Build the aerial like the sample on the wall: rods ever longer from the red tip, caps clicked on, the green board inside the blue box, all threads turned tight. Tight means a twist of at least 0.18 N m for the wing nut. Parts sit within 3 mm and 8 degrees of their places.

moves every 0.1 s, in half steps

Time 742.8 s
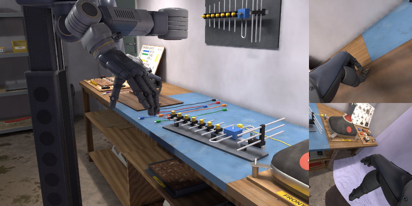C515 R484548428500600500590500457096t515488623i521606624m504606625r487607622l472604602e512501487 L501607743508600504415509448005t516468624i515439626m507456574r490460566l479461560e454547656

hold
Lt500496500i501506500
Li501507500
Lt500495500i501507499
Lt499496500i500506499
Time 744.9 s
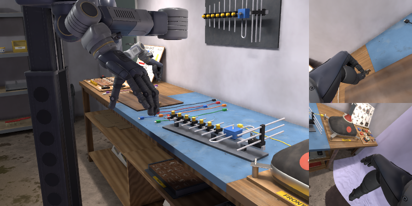C515 R484548428500600500590500457096t515488623i521606624m504606625r487607622l472604602e512501487 L505583734508600505415509448000t515461624i517448626m507456564r490459558l479460552e451553651

L547488403498504498500
L549496401t502490496r500499499l500499499
L549500399498502500500
L547500401498502500500
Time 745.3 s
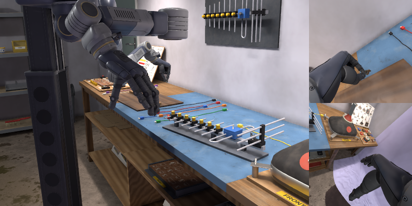C515 R484548428500600500590500457096t515488623i521606624m504606625r487607622l472604602e512501487 L516582713508600504414509450000t516461624i518448625m507455563r490458556l478458551e452562639

L549498401498504500500r500499499e501526455
L549498401
L549498403
L549500403500504498500
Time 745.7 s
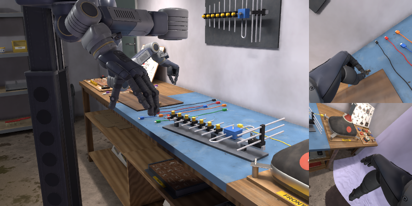C515 R484548428500600500590500457096t515488623i521606624m504606625r487607622l472604602e512501487 L527582692508600504413509451000t516461624i518449625m507455563r490457556l478458551e453568629

L547500401
L545500402498502500500
L545498400498502500500
L542498398498504500500
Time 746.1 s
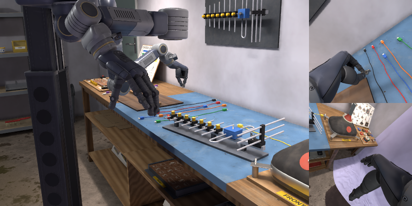C515 R484548428500600500590500457096t515488623i521606624m504606625r487607622l472604602e512501487 L538582670509600503412509453000t516461624i518449625m507455563r490457556l478458551e454571620

L540498398
L538500399500502500500
L534500397500504498500e500504486
L532498396
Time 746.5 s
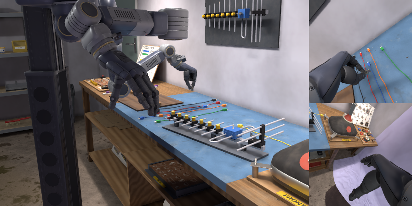C515 R484548428500600500590500457096t515488623i521606624m504606625r487607622l472604602e512501487 L546582648509600503411509455000t516461624i518449625m507455563r490457556l478458551e454572615

L530498396498502500500
L530498394498502500500t503490497
L526500395500502500500
L524500395500504500500
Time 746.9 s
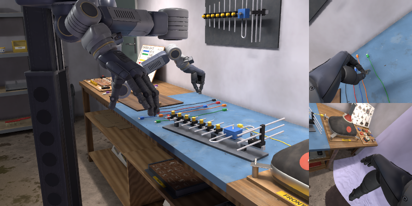C515 R484548428500600500590500457096t515488623i521606624m504606625r487607622l472604602e512501487 L553582624509600502411509456000t516461624i518449625m507455563r490457556l478458551e457572614

L521500393
L519498394498502498500
L515498392498502498500e542488507
L513500393500504500500
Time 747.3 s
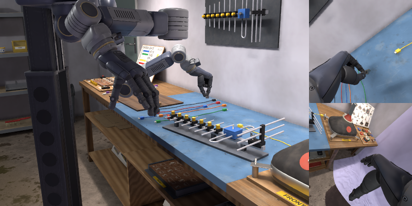C515 R484548428500600500591500457096t515488623i521606624m504606625r487607622l472604602e512501487 L558582601510600501410509458000t516461624i518449625m507455563r490457556l478458551e464570614

L511500393
L509498391498502500500
L509498391
L509498393500502498500
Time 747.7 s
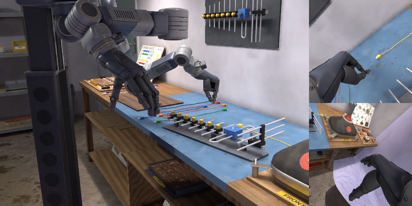C515 R484548428500600500590500457096t515488623i521606624m504606625r487607622l472604602e512501486 L560582577509600501409509459000t516461624i518449625m507455563r490457556l478458551e477567612

L509498393500504498500
L509498391498504500500e564468459
L509498391e563464451
L509498393498502500500e555464440
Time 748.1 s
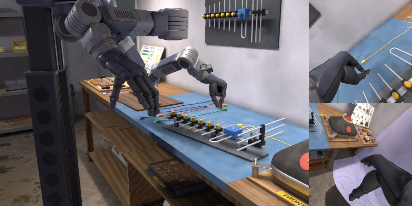C515 R484548428500600500590500457096t515488623i521606624m504606625r487607622l472604602e512501486 L563582553510600501409509461000t516461624i518449625m507455563r490457556l478458551e490560602

L509498393e546464434
L509498393498504498500e541460427
L509498393
L508500397
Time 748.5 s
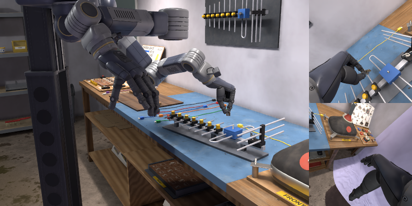C515 R484548427500600500590500457096t515488623i521606624m504606625r487607622l472604602e512501486 L565582529510600500408509462000t516461624i518449625m507455563r490457556l478458551e499552587

L506510422
L504518451500502498500
L501512480
hold
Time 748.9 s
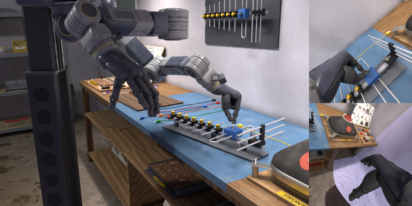C515 R484548427500600500590500457096t515488623i521606624m504606625r487607622l472604602e512501486 L567585516510599500408510463000t516461624i518449625m507455563r490457556l478458551e500547576

L498498502
L498500502
L498500502
L499506504
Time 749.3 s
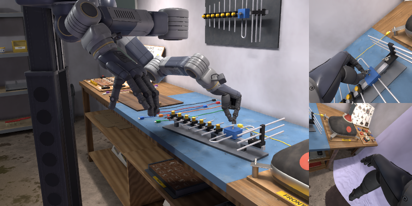C515 R484548427500600500591500457096t515488623i521606624m504606625r487607622l472604602e512501486 L567585516510599500408510463000t516461624i518449625m507455563r490457556l478458551e500547576

L497510505498500500500
L497510507
L497508505
L498508502
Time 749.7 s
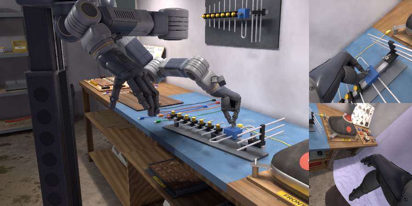C515 R484548427500600500590500457096t515488623i521606624m504606625r487607622l472604602e512501486 L566587517510599499408509463000t516461624i518449625m507455563r490457556l478458551e500548577

L498508500
L498508502
L498508502
L498506502
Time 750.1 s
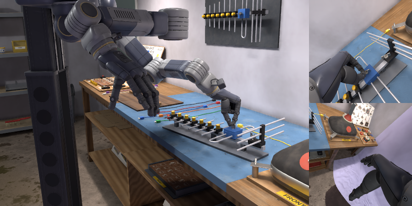C515 R484548427500600500590500457096t515488623i521606624m504606625r487607622l472604602e512501486 L566589517510599499408509463000t516462624i518449625m507455563r490457556l478458551e499548577

hold
Lt504489496
hold
Lt503492497i501507497
Lt501497499i500503499
Lt500501500i500499500
Lt500502500i500498500
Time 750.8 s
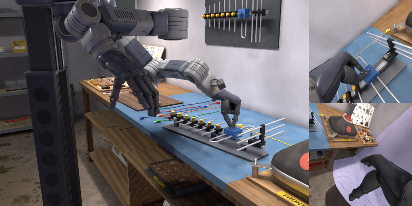C515 R484548427500600500591500457096t515488623i521606624m504606625r487607622l472604602e512501486 L566589517510599499408509463000t516463624i518447626m507455563r490457556l478458551e499548577

Lt500503500i500497500
Lt500504500i499496500
Lt500506500i499492500m500501505r500500503l500502504
Lt499506500i498494500m500501506r500501503l500501503
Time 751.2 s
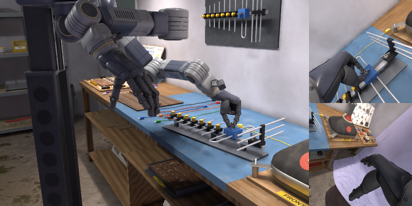C515 R484548427500600500591501457096t515488623i521606624m504606625r487607622l472604602e512501486 L566590517510599499408509463004t516468624i517442625m507456565r490458557l478459553e499549577

Lt499502500m500501508r500502507l501502506
Lt500499500i499498500m500500504r500501504l500500503
L498494502m500499503r500500504l500500503
L498478502t500499500m500500502r500500502l500500502
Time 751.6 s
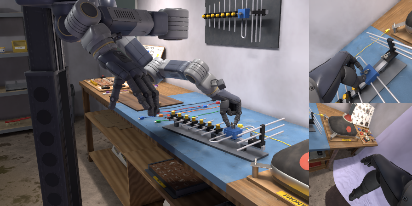C515 R484548427500600500590500457096t515488623i521606624m504606625r487607622l472604602e512501486 L566589517510599499408509463006t515468624i516439625m507456571r490459563l478460557e499548577

L498464502r500500502
L498472502m500500502r500500502
Lr500500502l501500501
Lm500500501
Lr500501501
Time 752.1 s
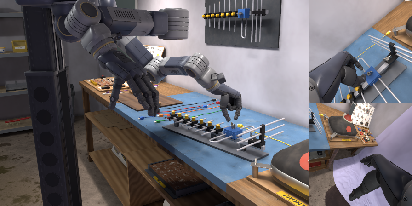C515 R484548427500600500590500457096t515488623i521606624m504606625r487607622l472604602e512501486 L566585517510599499408509463006t515468624i516438625m507456574r490460566l479460559e500547577

Ll500501501
hold
hold
L497500505
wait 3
Lt504498501i499496501m499500501
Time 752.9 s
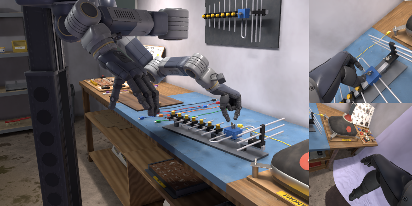C515 R484548427500600500590500457096t515488623i521606624m504606625r487607622l472604602e512501486 L566585517510599499408509463006t515468624i516438625m507456574r490460566l479461560e500548577

Lt527486497i499476501m499498517r500501505l500500501
Lt545469485i503445492m497473545r498491535l500500514
Lt545453468i507434479m496422544r493448554l492477540
Lt521447458i508450477m498401515r492404530l483435536
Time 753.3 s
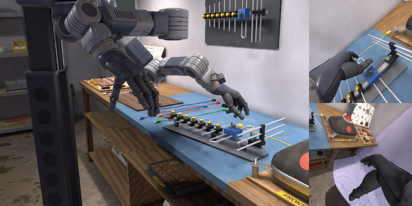C515 R484548427500600500590500457096t515488623i521606624m504606625r487607622l472604602e512501486 L566585517510599499408509463025t567432604i520377614m502406627r486433616l477453591e500548577

Lt496456463i508475483m501419482r495411500l481423512
Lt490475478i505490492r499445478l487442488
L498498502t494492494i502500500m501489490r500485489l496478487
Lt499507506i495519515m500520514r500503502l499496496
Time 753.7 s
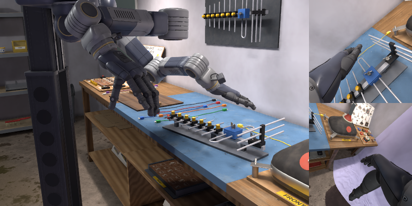C515 R484548427500600500590500457096t515488623i521606624m504606625r487607622l472604602e512501486 L566585517510599499408509463028t560399576i525363604m504349604r483360602l459382590e500548577

Lt494521513i491552526m499569520r502547519l502517509
Lt481534512i492578519m501599488r505588499l511558509
Lt467542501i497565508m503580458r507588461l517575480
Lt465543494m502538456r506551451l514556463
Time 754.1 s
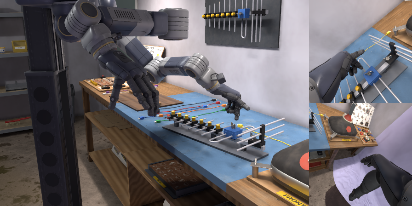C515 R484548427500600500590500457096t515488623i521606624m504606625r487607622l472604602e512501486 L566585517510599499408509463000t554412588i516438628m505453590r489456589l471454587e500548577

Lt468544494i500513498l509520463
Lt472541492m500502493r500502491l503502483
Lt474541490i499507498m500500496r500500494l501500494
L498492502501500504500t475540491i499506498m500500496r500500495
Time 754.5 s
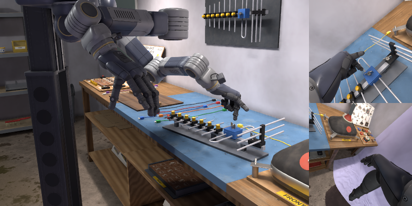C515 R484548427500600500590500457096t515488623i521606624m504606625r487607622l472604602e512501486 L566585517510600499408509463000t551413592i515440628m506456576r490460569l478461561e500548577

L496480503502500510500t475541491i498506499m500500498r500499496
L496482503500500512500t486543484m500500499l500500499
L497504505500500512500t490533495i498504498
L497516505502502510500t495510498i498505498
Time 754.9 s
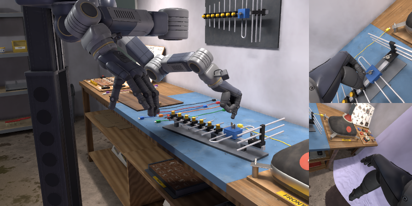C515 R484548427500600500590500457096t515488623i521606624m504606625r487607622l472604602e512501486 L566584518501600500407501463000t527452581i516448625m506456575r490460566l477461560e501546576

Lt497505499i499505499
Li499501500
Lt498502499i499501500
Lt497501500
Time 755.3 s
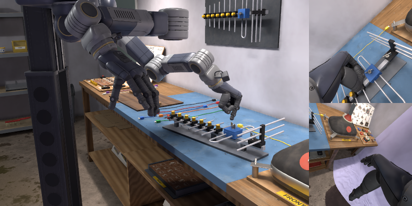C515 R484548427500600500590500457096t515488623i521606624m504606625r487607622l472604602e512501486 L566584517500600500407500464000t524456580i517450625m506456575r490460566l477461559e501545576

L507500495t497500500i499502499
L523504482i500501500
L525512482
L511520492t499500500
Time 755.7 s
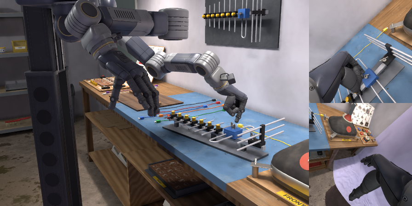C515 R484548427500600500590500457096t515488623i521606624m504606625r487607622l472604602e512501486 L570587514500600501407500464000t522456580i517451625m506456575r490460566l477461559e502542572

L499518496i500501500
L495508493
L494500489
L492498489
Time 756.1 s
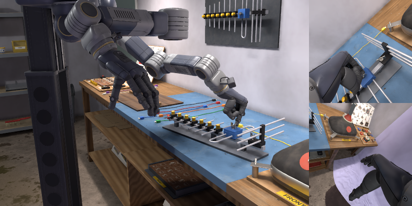C515 R484548428500600500590500457096t515488623i521606624m504606625r487607622l472604602e512501486 L569589512500600500407500464000t521456580i517453624m506456575r490460566l477461559e502541570

L487498492
L483498495
L481500497
L480500501
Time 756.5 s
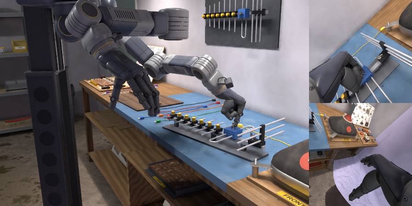C515 R484548428500600500591501457096t515488623i521606624m504606625r487607622l472604602e512501486 L567588511501600500407501464000t521456580i517449626m506456575r490460566l477461559e501542569

L479500505i501504499
L480500511e502508514
L482494515500498502500
L486482516
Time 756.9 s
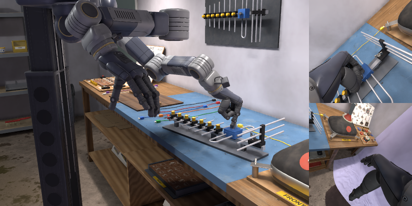C515 R484548427500600501590501457096t515488623i521606624m504606625r487607622l472604602e512501486 L564588511500600500407500464000t521456580i518450625m506456575r490460566l477461559e501544572

L497478521i500507498
L509488533
L513506532i499500500
L507518519i500498501
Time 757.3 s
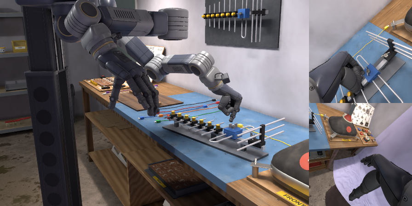C515 R484548428500600500591500457096t515488623i521606624m504606625r487607622l472604602e512501486 L566587517500600500407500463000t521456580i517454624m506456575r490460566l477461559e501545575

L505518505
L510508500i500499500
L514500498
L513498494
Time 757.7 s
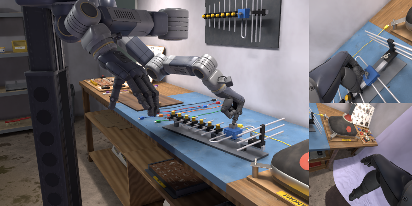C515 R484548427500600500590500457096t515488623i521606624m504606625r487607622l472604602e512501486 L568589517500600500407500463000t521456580i518455624m506456575r490460566l477461559e502544575

L508498489
L506498485
L501496482
L495498479
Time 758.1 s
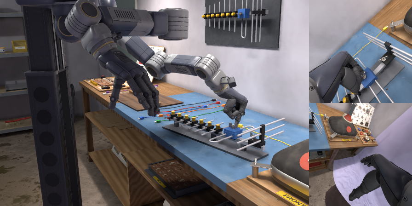C515 R484548428500600500591500457096t515488623i521606624m504606625r487607622l472604602e512501486 L570589514500600500407500463000t521456580i517453624m506456575r490460566l477461559e502542571

L489498480i499497501
L483496484
L478498491i499498501
L475498498i500501500
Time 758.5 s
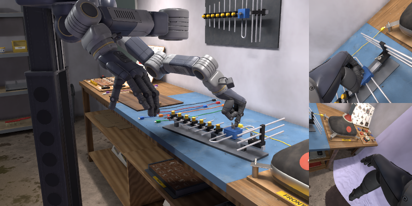C515 R484548427500600500590501457096t515488623i521606624m504606625r487607622l472604602e512501486 L567589511500600500407500463000t521456580i516447626m506456575r490460566l477461559e501542569

L476498504
L480500511i501504499
L482494515
L484482515i500507498
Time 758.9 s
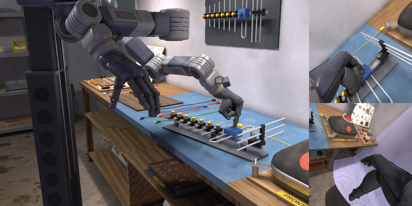C515 R485548427500600501590501457096t515488623i521606624m504606625r487607622l472604602e512501486 L565588511501600499407500464000t521456580i517444627m506456575r490460566l477461559e501544571

L491480522i500510497
L506486536i500509497
L512504535i501505498
L507520519i500501500
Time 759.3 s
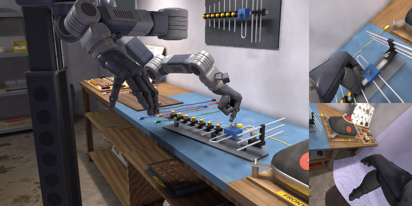C515 R484548428500600500590500457096t515488623i521606624m504606625r487607622l472604602e512501486 L566586517500600500407500463000t521456580i518454624m506456575r490460566l477461559e501545575

L505520503i500499501
L510510498
L514500498
L513498494
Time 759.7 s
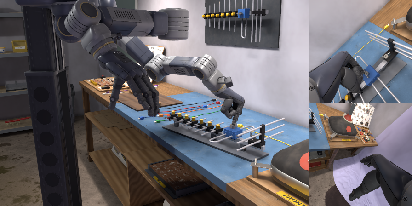C515 R484548427500600500590500457096t515488623i521606624m504606625r487607622l472604602e512501486 L568589517500600500407500463000t521456580i518454624m506456575r490460566l477461559e501545574

L510496488
L507496483
L501496482i499497501
L495496481
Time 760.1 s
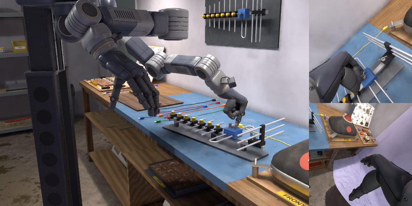C515 R484548428500600500591500457096t515488623i521606624m504606625r487607622l472604602e512501486 L570589514500600500407500463000t521456580i517451625m506456575r490460566l477461559e502542571

L492498485
hold
L495498497i500503499
hold
